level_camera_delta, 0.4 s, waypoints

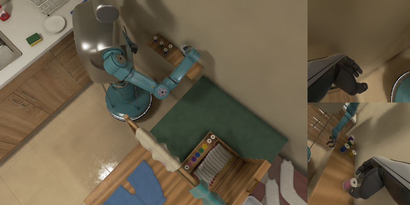R 143 1273 817, 13 98 14, -36 -9 93, 41, tips 15 19 124, 21 75 125, 4 74 125. L -285 1714 1133, -20 94 -27, -55 -34 -76, 30, tips 15 -24 124, 21 -69 125, 4 -69 125. Base. Camera 2226, -5 94 35, 100 6 0

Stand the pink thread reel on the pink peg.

R500524500500500500499t500500500i500500500m500500500 L500500500500500500501t500500500 B500500500
